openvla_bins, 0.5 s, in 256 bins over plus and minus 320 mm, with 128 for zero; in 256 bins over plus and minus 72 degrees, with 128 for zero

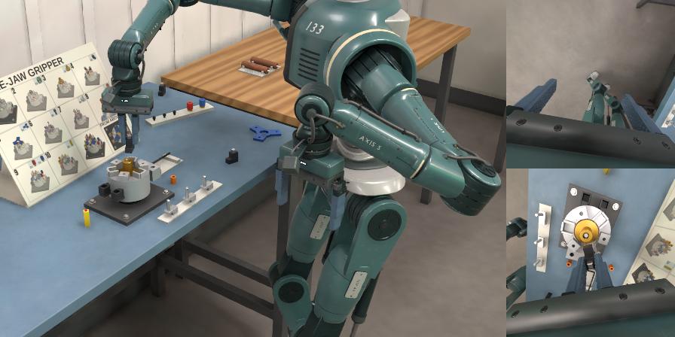R -292 -72 1744, -3 88 48, -100 -7 6, 15. L 99 74 1331, -2 87 49, -75 -34 57, 110. Base. Camera 945, 3 -87 -48

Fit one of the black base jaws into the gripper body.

128 131 130 128 128 127 23 128 128 128 128 128 128 255 128 128 128
